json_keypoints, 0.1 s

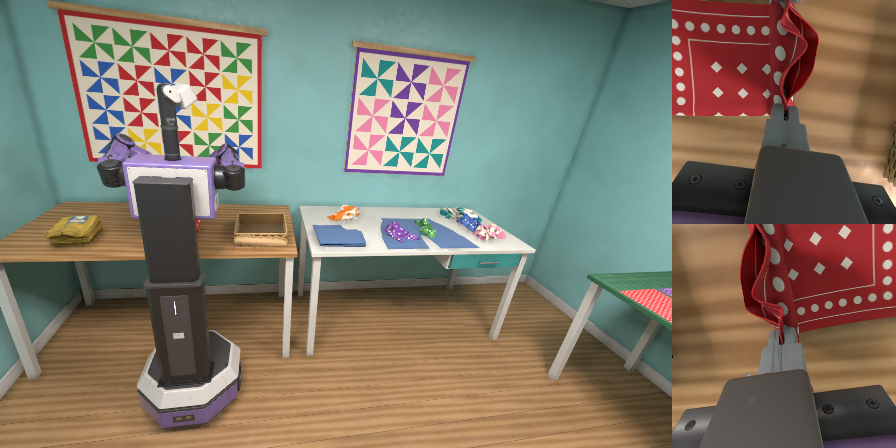R 502 21 128, -22 -4 -98, -4 100 -3, 3. L 379 15 129, 34 -6 -94, -9 -100 3, 3. Base. Camera -1437 -382 881, 89 -22 -39, -20 -98 9
{"right": {"points": [527.7, 25.7, 244.8, 502.3, 9.0, 128.1, 501.4, 32.2, 127.3]}, "left": {"points": [338.7, 21.9, 241.5, 378.2, 3.2, 129.2, 380.2, 25.9, 128.4]}, "base": [0.0, 0.0, 0.000]}

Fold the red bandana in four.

{"right": {"points": [527.5, 22.4, 244.6, 502.0, 4.8, 128.0, 501.2, 30.2, 127.1]}, "left": {"points": [339.0, 19.7, 241.4, 378.6, 2.3, 129.0, 380.2, 22.3, 128.3]}, "base": [0.0, 0.0, 0.006]}
